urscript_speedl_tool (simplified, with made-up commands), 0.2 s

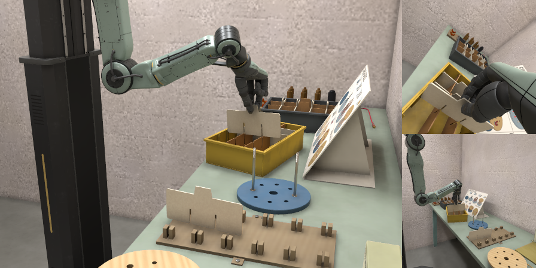R 161 367 1393, 15 99 1, 56 -9 82, 0, tips 20 48 148, 31 66 149, 8 66 150, -14 51 68. Base. Camera 541, 0 31 95, 100 0 0

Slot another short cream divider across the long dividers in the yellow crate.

speedl(in_tool([0.003, -0.002, 0.024, 0.01, 0.16, 0.06]), a=5)
rq_move(255)
set_thumb([0.000, 0.000, 0.000])
set_index([0.000, 0.000, 0.000])
set_middle([0.000, 0.000, 0.000])
set_ring([0.000, 0.000, 0.000])
set_base([0.000, 0.000, 0.00])
